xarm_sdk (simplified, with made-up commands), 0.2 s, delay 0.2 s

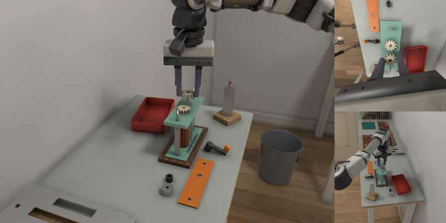R 733 163 152, 0 0 -100, 92 40 0, 33. Base. Camera 449 726 451, 46 -74 -49, -86 -51 -2
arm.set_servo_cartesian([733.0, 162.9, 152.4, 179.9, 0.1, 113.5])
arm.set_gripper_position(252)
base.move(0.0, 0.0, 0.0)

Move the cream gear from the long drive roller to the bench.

arm.set_servo_cartesian([698.6, 125.6, 157.2, 180.0, -0.1, 108.2])
arm.set_gripper_position(2)
base.move(0.0, -0.1, 0.0)
